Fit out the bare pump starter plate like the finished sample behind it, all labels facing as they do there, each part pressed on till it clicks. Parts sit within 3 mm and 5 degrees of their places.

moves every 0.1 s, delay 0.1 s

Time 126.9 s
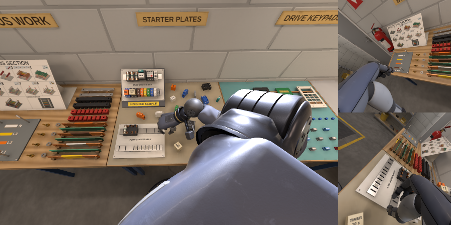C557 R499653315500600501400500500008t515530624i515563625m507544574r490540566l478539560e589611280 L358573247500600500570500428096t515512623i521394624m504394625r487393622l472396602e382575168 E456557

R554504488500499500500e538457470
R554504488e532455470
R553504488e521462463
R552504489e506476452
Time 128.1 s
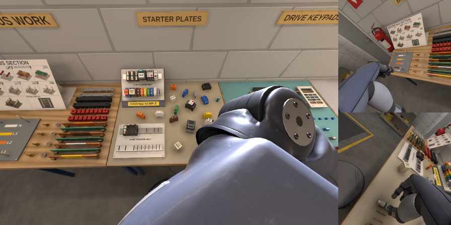C557 R556669302499600500400499498008t515530624i515563625m507544574r490540566l478539560e598590237 L358573247500600500570500428096t515512623i521394624m504394625r487393622l472396602e382575168 E456557

hold
hold
hold
R500508500
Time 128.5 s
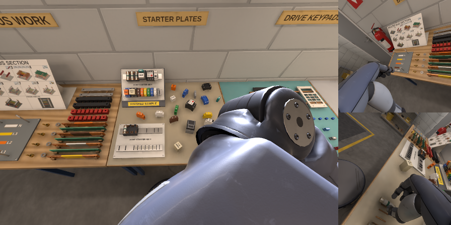C557 R556671303500600500400500498008t515530624i515563625m507544574r490540566l478539560e598591238 L358573247500600500570500428096t515512623i521394624m504394625r487393622l472396602e382575168 E456557

R500516500
R500515501
R500509500t499503500i500497500
R500504500t500504500i501496500
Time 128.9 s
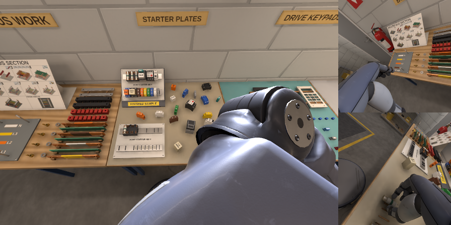C557 R556676303500600500400500498008t515530624i515563625m507544574r490540566l478539560e597594238 L358573247500600500570500428096t515512623i521394624m504394625r487393622l472396602e382575168 E456557

R500502500
R500503500500499500500t500505500i501496500
Rt500505500i500501500
Rt500506500
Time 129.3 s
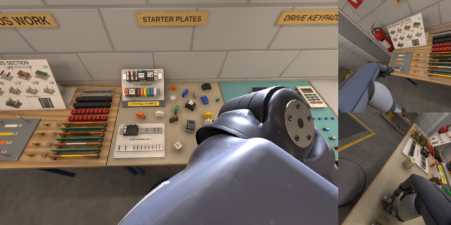C557 R556676303500600500400500497005t515532625i516560626m507543574r490540566l478539560e597594239 L358573247500600500570500428096t515512623i521394624m504394625r487393622l472396602e382576168 E456557

Rt500507500
Rt500508499
Rt500509499
Rt500507498i500498500
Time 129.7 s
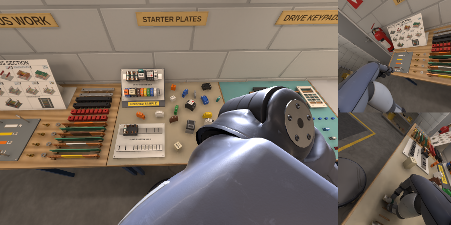C557 R556676303501600500400501497004t515534626i516561625m507544574r490540566l478539560e597594239 L358573247500600500570500428096t515512623i521394624m504394625r487393622l472396602e382576168 E456557

Rt501512496i501492498m500500499r500500499l500501498
Rt501515494i502485495m500500497r500500497l501500497
R499501500t502519493i503482493l501501497
Rm500500497r500500497l501501497
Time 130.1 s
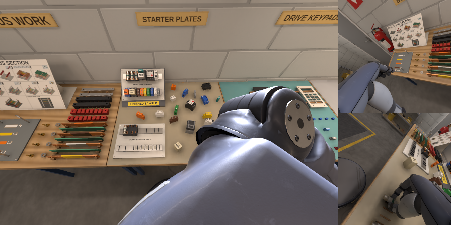C557 R556677303500600500400500497000t515537625i516560625m507544572r490540564l479539558e597594239 L358573247500600500570500428096t515512623i521394624m504394625r487393622l472396602e382575168 E456557

Ri502484494m500500497r500500497
Rm500500497l500500498
R499498500m500500497r500500497l500500498
R498493500
